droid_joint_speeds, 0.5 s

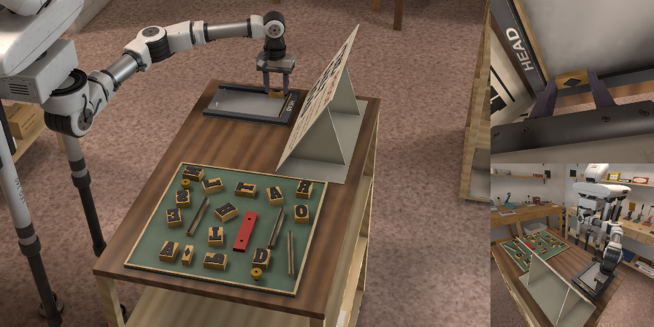R joints -78 96 89 61 85 93 107, 685 481 37, 1 0 -100, -100 1 -1, 49. Torso joints 611. Base. Camera 1181 -1363 1226, -25 75 -61, 96 28 -5

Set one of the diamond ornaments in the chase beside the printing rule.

[0.00, -0.01, 0.00, -0.01, 0.00, 0.00, 0.01, 0.42, 0.000, 0.000, 0.000, 0.000]
